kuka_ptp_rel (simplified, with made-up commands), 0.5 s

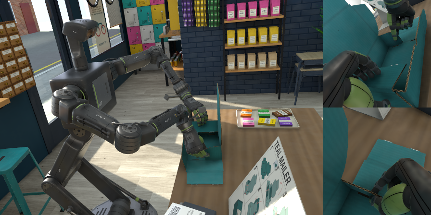R joints 70 22 -86 86 40 -92 161, 583 -99 857, 46 32 -83, 13 -95 -29, 0, tips 15 38 123, 18 49 122, 6 45 62, -11 43 56, -22 41 51. L joints 99 49 -127 103 60 -2 28, 519 120 894, 22 -27 -94, -57 74 -35, 51, tips 15 -15 124, 21 -80 125, 4 -82 125, -12 -84 122, -28 -86 109. Torso joints 411. Base. Camera 662 -1068 1523, -24 89 -40, 97 21 -12

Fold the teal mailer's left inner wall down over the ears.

L: PTP_REL {A1 -4.30, A2 1.29, A3 3.61, A4 -1.29, A5 -2.08, A6 3.21, A7 -1.49}
L: GRIP(29.7)
L: SET_thumb({thumb_x 0.4, thumb_y -12.4, thumb_z -1.2})
L: SET_index({index_x -1.0, index_y 6.1, index_z 0.1})
L: SET_middle({middle_x 0.1, middle_y -0.1, middle_z -0.3})
L: SET_ring({ring_x 0.0, ring_y 2.5, ring_z 0.0})
L: SET_little({little_x 0.1, little_y 7.6, little_z 0.2})
